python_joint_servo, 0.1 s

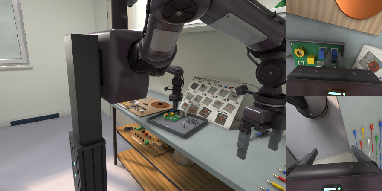R joints 53 133 -63 126 -74 18 -164, 201 -520 213, 0 0 -100, 97 -25 0, 110. L joints 84 20 -105 60 -72 4 52, 585 154 36, 0 0 -100, 98 19 0, 15. Torso joints 758. Base. Camera -280 -662 466, 55 79 -27, 82 -57 2
right.servo_j([0.927, 2.327, -1.096, 2.198, -1.288, 0.320, -2.867])
right.gripper.move(0.110)
left.servo_j([1.473, 0.357, -1.835, 1.053, -1.261, 0.061, 0.905])
left.gripper.move(0.015)
torso.move(0.758)
base.move(0.000, 0.000, 0.000)

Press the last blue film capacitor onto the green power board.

left.servo_j([1.473, 0.356, -1.835, 1.051, -1.262, 0.063, 0.905])
left.gripper.move(0.030)
